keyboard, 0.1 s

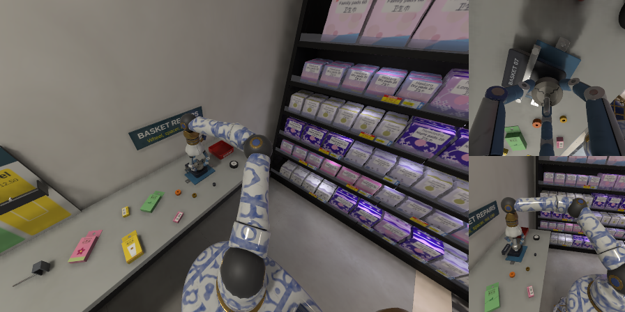R -191 581 593, 0 100 1, 62 1 -78, 46, tips 0 -30 147, 27 15 148, -28 16 148. Base. Camera 651, 0 66 75, 100 0 0

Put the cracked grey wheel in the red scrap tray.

> r7 x15
